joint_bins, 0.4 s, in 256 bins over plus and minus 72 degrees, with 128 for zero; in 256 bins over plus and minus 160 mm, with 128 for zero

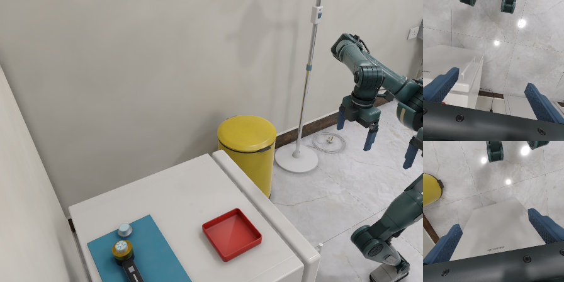R joints 134 49 -105 112 -57 98 -119, 365 -200 167, 0 0 -100, 0 100 0, 110. L joints 147 17 -121 76 -37 97 -133, 435 98 270, 0 0 -100, 0 100 0, 110. Torso joints 252. Base. Camera 1140 445 892, -32 -71 -62, -90 43 -3

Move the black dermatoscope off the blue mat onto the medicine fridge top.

128 128 128 128 128 128 127 255 128 127 128 127 128 128 128 255 128 132 126 127
